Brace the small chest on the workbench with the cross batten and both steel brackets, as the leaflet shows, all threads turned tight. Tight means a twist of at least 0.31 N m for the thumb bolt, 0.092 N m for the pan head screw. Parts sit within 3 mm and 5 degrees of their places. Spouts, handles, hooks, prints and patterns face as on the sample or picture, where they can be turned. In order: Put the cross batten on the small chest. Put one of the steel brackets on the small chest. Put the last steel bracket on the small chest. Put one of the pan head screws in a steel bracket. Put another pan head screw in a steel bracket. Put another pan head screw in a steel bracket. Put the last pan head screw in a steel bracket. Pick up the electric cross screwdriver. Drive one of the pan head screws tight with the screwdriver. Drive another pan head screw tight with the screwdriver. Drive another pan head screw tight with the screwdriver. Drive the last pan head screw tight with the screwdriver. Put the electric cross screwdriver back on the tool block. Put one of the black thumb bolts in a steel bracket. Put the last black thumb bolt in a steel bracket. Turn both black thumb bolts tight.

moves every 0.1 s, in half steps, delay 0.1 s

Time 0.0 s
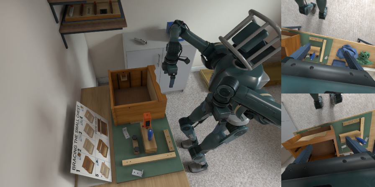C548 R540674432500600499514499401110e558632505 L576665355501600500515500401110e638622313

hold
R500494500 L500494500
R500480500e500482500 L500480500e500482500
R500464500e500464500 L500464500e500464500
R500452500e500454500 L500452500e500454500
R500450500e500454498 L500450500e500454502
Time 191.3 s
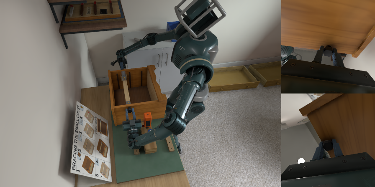C548 R465717503516500401519598503029e524690572 L482717411483477596402494481029e538672356

R500500500505500474500 L500500500495500526500
R500500500509500449500 L502500500491500551500
R500500500511500429500 L502500500487500573500e483502510
R500500500515500417500 L502500500483500585500
R500500500515500411500 L502500500483500589500
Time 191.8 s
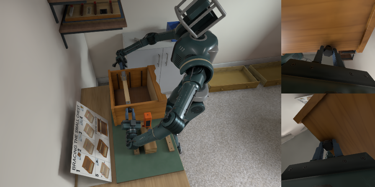C548 R465717503516500401549587508029e524689573 L482717411490479597409462483029e537673357

R500500500514502409500e492484503 L502502500485500589500
R500500500514502409500 L502502500485500589500
R500500500514500409500 L502502500482500591500
R500500500514500409500 L502502500482500591500
R500500500514502409500 L500504500483500589500
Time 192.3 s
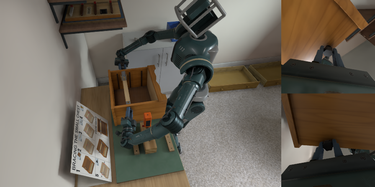C548 R465717503516500401596522516029e522685573 L482718411503493600466406494029e536672357

R500500500514502409500 L500504500483500589500
R500502500513500411500 L500504500483500589500e520480484
R500500500513500411500 L500504500483500589500
R500500500516500409500 L500504500482500591500
R500500500516500409500 L498504498482500591500
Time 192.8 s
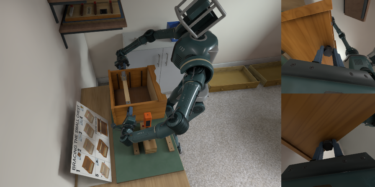C548 R465717503516500401581443513029e521682573 L482718411502511599545411509029e542668353

R500500500514502409500 L498504498483500589500
R500500500514502409500e494484499 L498504498481500588500
R500500500513500411500 L498504498481500586500
R500500500512500421500 L496504498484500579500
R500500500510500435500 L498502498488500565500
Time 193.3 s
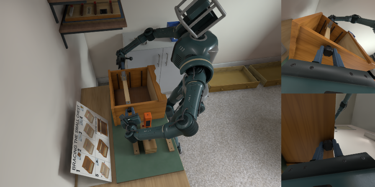C548 R465717503516500401513401502029e519679572 L482718411487524596595474519029e551664349

R500500500505500460500 L498502498491500537500
hold
hold
hold
R500500502500500500510 L500502498500498500510
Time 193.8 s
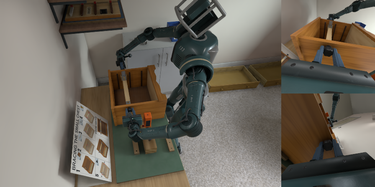C548 R465717503516500401482402497029e519678572 L482718411480525595598505519029e554664348

hold
R500500500 L500500500
hold
R500500500497500512500 L500500502502500484500
R500500500494500530500 L500500502508500457500
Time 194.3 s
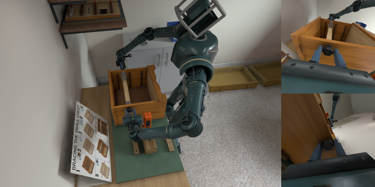C548 R465717503516500401482402497039e519678572 L482719411479525595598505520039e554663348

R500500500492500547500 L500500500513500429500
R500500500490500559500 L502500500517500411500e462508513
R500500500490500565500 L504498501518500404500
R500500500489500567500 L502498500519500400500
R500500500489500567500 L502498500519500398500
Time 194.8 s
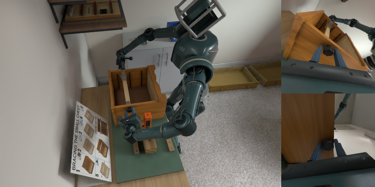C548 R465717503516500401525403504039e520679573 L482719411494521598581444517039e547665351

R500500500489500567500 L502498502519500398500
R500500500489500567500 L502498502519500400500e467514520
R500500500487500567500 L502498500519500400500
R500500500487500567500 L500496500519500400500
R500500500489500567500e500506500 L498498500519500400500
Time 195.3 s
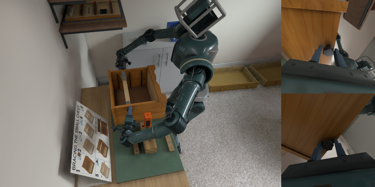C548 R465717503516500401576436512039e521682573 L482718411505502600504400501039e538670356

R500500500489500567500 L498498500519500400500
R500500500489500567500 L498496500517500399500e498506504
R500500500489500567500 L500498500517500399500
R500500500489500567500 L498498500519500400500
R500500500490500561500 L498500500518500406500e507492495
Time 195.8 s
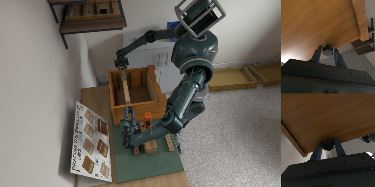C548 R465717503516500401599493516039e522684573 L482717411497482598423437486039e536673358

R500500500491500553500 L498500500515500417500
R502502500493500539500 L498498500512500441500
R500500500 L500500500506500472500
R500500500499500504500
L500500500500500500500
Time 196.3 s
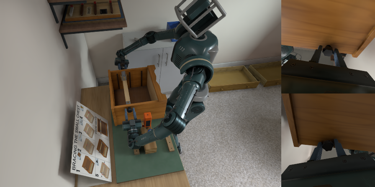C548 R465717503516500401593534515039e523686573 L482717411483476596402496481039e538672356

hold
R500500500500500500488 L500500500500500500488
hold
hold
hold
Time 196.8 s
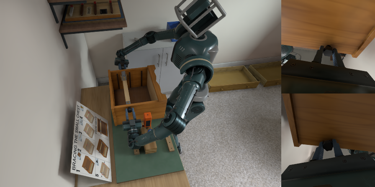C548 R465717503516500401593534515029e523686573 L482717411483476596402496481030e538672356

R500500500501500494500 L500500500496500514500
R500500500504500482500 L500500500491500539500
R500500500506500470500 L502500500488500563500
R500500500507500465500 L502500500486500581500
R500500500507498461500 L502502500483500589500
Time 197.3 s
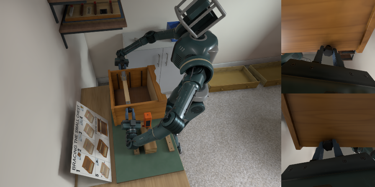C548 R465717503516500401597519516029e523685573 L482717411490478597409463483029e537673357

R500500500505500458500 L502502500482500591500e494492503
R500500500505500458500 L502502500482500591500
R500500500507500459500 L502502500482500591500
R500500500507500461500 L502504500482500591500
R500500500507500461500e494488499 L500504500482500592500
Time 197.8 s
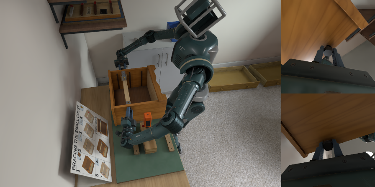C548 R465717503516500401597481516029e522684573 L482718411504492600466406494029e536672357

R500500500507500461500 L500504500482500592500
R500500500505500458500 L500504500482500591500
R500500500505500458500 L498504498482500591500
R500500500507500461500 L498504498482500591500e526478483
R500500500507500461500 L498504498480500590500
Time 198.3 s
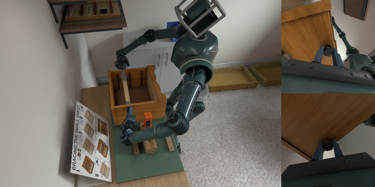C548 R465717503517500401583447514029e521682573 L482718411502512599547412509029e541669354

R500500500507500459500 L498504498480500590500
R500500500507500463500 L498504498483500585500
R500500500504500466500 L498502498487500573500
R500500500503500476500 L498502498489500551500
L498502498495498526500
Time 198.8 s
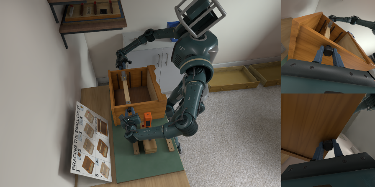C548 R465717503517500401561422510029e520681572 L482719411489523597593469518029e549665350

hold
hold
R500502500508500453497 L498504498495500522497
R500504500516500403500 L498506498490500543500
R500504500519500381500 L498506498489500555500
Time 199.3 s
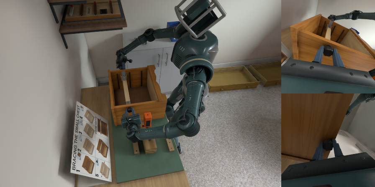C548 R465717503517500401540409506028e520680572 L482719411485524596597486519029e551664349

R500504500518502389500 L498506498489500551500
R498504500511500429500 L498506498492498531500
R498504500504500470500 L498506498497500512500
hold
hold
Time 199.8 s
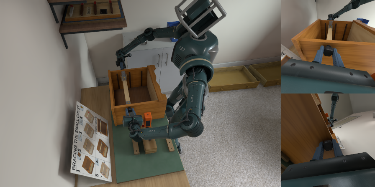C548 R465717503517500401477403496028e518678571 L482719411477524594597517519029e555663348

R500504500500500502511 L500506498498498498511
hold
hold
hold
R500500502499502504500 L500498502501500494500
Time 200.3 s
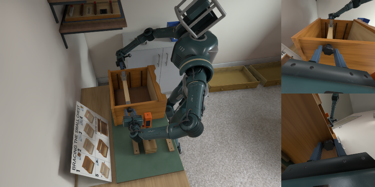C548 R465717503517500401478403496039e519679571 L482719411477525594597517520040e555663348

R500500500494500528500e500498500 L500498500506500470500
R500500500489500557500 L500500500511500443500
R500498500486500581500 L502500500516500421500e468506510
R500498500484500595500 L504498502518500408500
R500498500483500601500 L502496502519500400500
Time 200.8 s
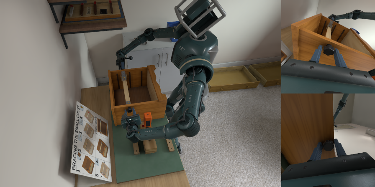C548 R465717503516500401522403504039e519679572 L482719411488524596594472519040e551664349

R500500500483500601500 L502498500519500398500
R500500500483500601500 L502496500519500400500
R500500500483500601500 L502496500519500400500e463514520
R500500500483500601500 L502498500519500398500
R500500500483500603500 L500498500519500400500
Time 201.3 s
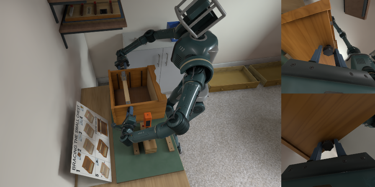C548 R465717503516500401590460515039e521683573 L482718411504509600533406507040e541668354

R500500500483500603500e504508501 L500498500517500399500
R500500500483500601500 L500498500517500399500
R500500500483500601500 L500496502519498400500e487512508
R500502500483500601500 L498498500519498400500
R500500500483500603500 L498496500519500400500
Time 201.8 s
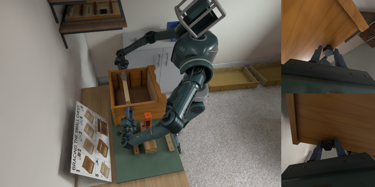C548 R465717503516500401585550514039e523686573 L482718411501488599445417490040e536672357

R500500500483500601500 L498500500519500400500
R500500500485500589500 L498500500517500411500
R500500500487500573500 L498500500513500427500e505494495
R500500500492500543500 L498500500508500457500
hold
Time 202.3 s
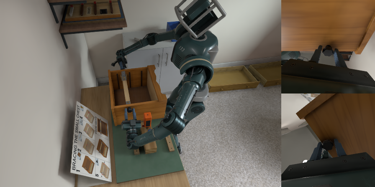C548 R465717503516500401525597504039e524690572 L482717411486477596403482481040e537673357

L500500500
hold
R500500500500500500486 L500500500500500500486
hold
hold
hold
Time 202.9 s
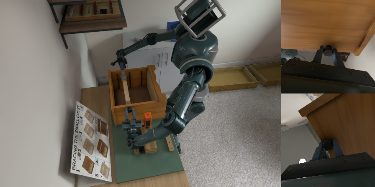C548 R465717503516500401522597503029e524690572 L482717411485477596403484481030e538672356

R500502500501500496500 L500500500499500504500
R500502500505500480500 L500500500495500520500
R500504500507500461500 L502502500493500539500
R500504500509500445500 L502504500489500555500
R500504500512500437500 L502504500488500563500
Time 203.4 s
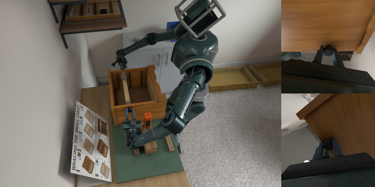C548 R465717503516500401535593506028e524689572 L482717411488478597406470482029e537673357

R500506500511500433500e494488499 L502504500487502567500
R500506500511500433500 L502504500487502567500
R500506500510500439500 L502504500488500561500
R500506500509500449500 L502504500490500549500
R502506500504500468500 L500504500494500530500
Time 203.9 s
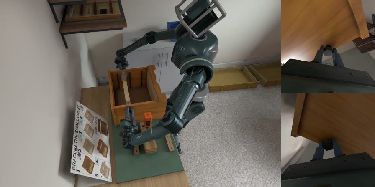C548 R465717503517500401579559513028e523686573 L482718411500486599439422488029e536673358

L500504500
hold
hold
R500506500503500480500 L500504500496500518500e498492500
R500506500507500459500 L500506500491500539500
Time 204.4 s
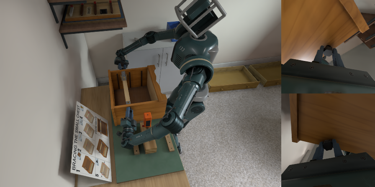C548 R465717503517500401587548515028e522686573 L482718411502488599450414491029e536673358

R500506500509502443500 L500506500489500555500
R502506500511502433500 L500506500486500563500
R502506500511502429500 L500506500485500567500
R500506500511502431500 L500506500485500567500
R500506500510502437500 L500506500486500561500
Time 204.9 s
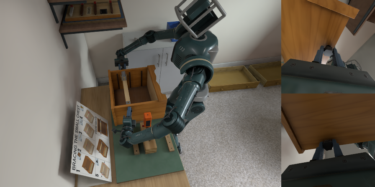C548 R465717503517501401599499517028e522684573 L482718411505499600497400500029e537671356

R500506500507502448500 L500506500489500551500
R500506500504502468500 L500506498492500529500
hold
hold
hold
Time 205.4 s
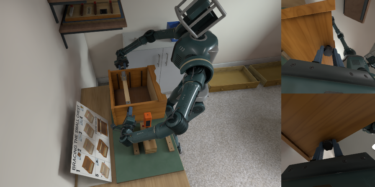C548 R465717503517500401592464516028e521683573 L482718411504508600533406506029e540669354

R500506500503500480500 L500506500494500517500e504490497
R500506500507500459500 L500506500491500539500
R500506500509502443500 L500508500487498555500
R500506500511502433500 L500508498486498563500
R500506500513500429500 L500508498485500567500
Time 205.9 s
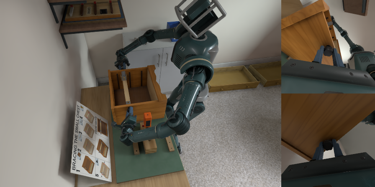C548 R465717503517500401580442514028e521682572 L482718411501513599555417511029e542668353

R500506500513500431500e494486497 L498508498485500567500
R500506500510500437500 L498508498486498561500
R500508500509500447500 L498510498487498551500
R500508500506500467500 L498510498492498529500
hold
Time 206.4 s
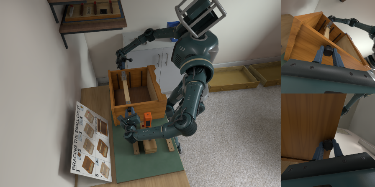C548 R465716503517500401537407507028e519680572 L482718411491522597590460517029e549665350

hold
R500510500505500478500 L498512498494500519500
R500510500507500461500 L498512498489498539500
R500510500508500453500 L498512498488498547500
R500508500510500451500 L498512498488500547500
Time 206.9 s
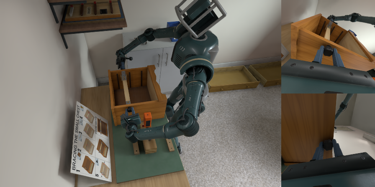C548 R465716503517500401520402504028e519679572 L482718411487523596596478519029e551665349

R500508500510500451500 L498510498488500547500
R500508500510500453500 L498510498488498545500
R500508500506500469500 L498510498492498529500
hold
hold
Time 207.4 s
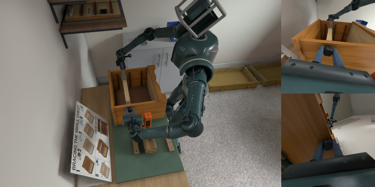C548 R465716503516500401485401498028e519678572 L482718411478523595597515519029e555664348

hold
R500508500501500496511 L500510498496498499511
hold
hold
L500500500500500502500
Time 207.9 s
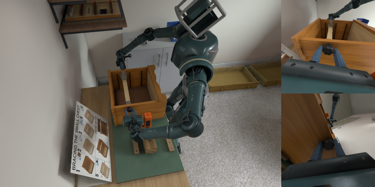C548 R465717503517500401482402497039e519679572 L482719411477525594597516519040e555664348

R500500500498500516500 L500500500504500486500
R500500500494500544500 L500500500510500457500
R500500500489500569500 L502500500513500429500e471504508
R500498500485500587500 L502498502515500411500
R500500500484500597500 L502496502516500403500
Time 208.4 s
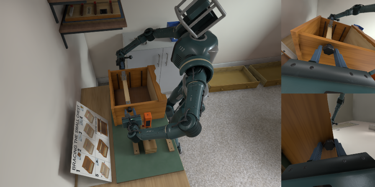C548 R465717503517500401510401501039e519679572 L482719411484524596597488519040e552664349

R500500502483500601500e504508502 L504498502519500400500
R500498500483500603500 L502498500519500398500
R500498500483500603500 L502498500519500398500
R500500500483500601500 L502498500519500400500e465514520
R500502500483500601500 L502498500519498400500
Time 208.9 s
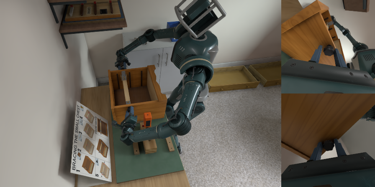C548 R465717503516500401584448514039e521682573 L482718411502513599549414510040e542668353

R500500500483498603500 L500496500517500399500
R500500500483498603500 L500498500519500400500
R500500500483500601500 L498498502519500400500e484510514
R500502500483500601500 L498498502519500400500
R500500500481500600500 L498496500519500400500
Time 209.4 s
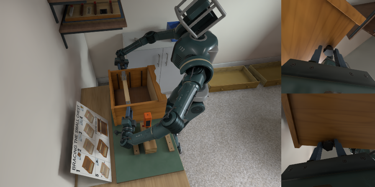C548 R465717503517500401591538516039e523686573 L482718411503491600461408493040e536672357

R500500500481500600500e504510499 L500500498517500397500
R500500498484500595500 L498498498516500405500
R500500500487500583500 L498500500515500417500
R500500500490500559500 L498500502512500441500
R500500500494500528500 L500500500506500472500
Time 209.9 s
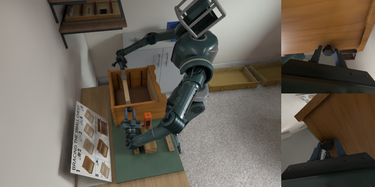C548 R465717503516500401530595505039e524689573 L482717411488478597406472482040e537673357

hold
R500500500500500500500
R500500500
R500500500500500500486 L500500500500500500486
hold
hold
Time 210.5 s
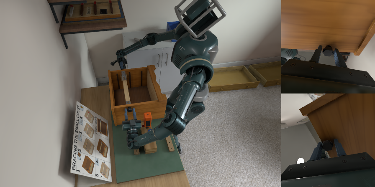C548 R465717503516500401518598503038e524689572 L482717411485477596403484482039e538673356

hold
R502506500503500490500 L500502500498500512500
R502506500506500470500 L502504500494500533500
R502508500508500457500 L502506500489500551500e487500508
R502508500508500451500 L502506500489500557500
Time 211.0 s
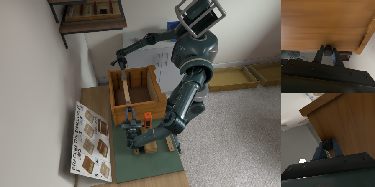C548 R465716503516500401526597504029e524689573 L482717411488477597405474482029e538673357

R502508500507500459500 L502506500490500545500
L502506500495500524500
R500508500501500490500
L502506500498500504500
R500508500501500494500
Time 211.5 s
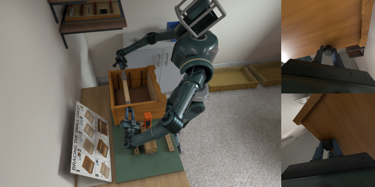C548 R465716503516500401548588508029e524688573 L482717411494480598416447484029e536673358

hold
R502508500502500484500 L502506500497500512500
R502508500506500469500 L502506500492500529500
R500508500508500455500 L504506501490500545500
R500508500509500449500 L504508501490500549500
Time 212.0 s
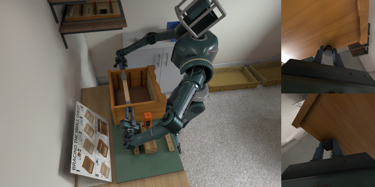C548 R465716503516500401559580510029e524688573 L482717411497482598424436486029e536673358

R500508500508500457500 L504508501491500539500
L504508501495500522500
hold
L504508501498500504500
hold
R500508500504500484500 L504508501496500514500
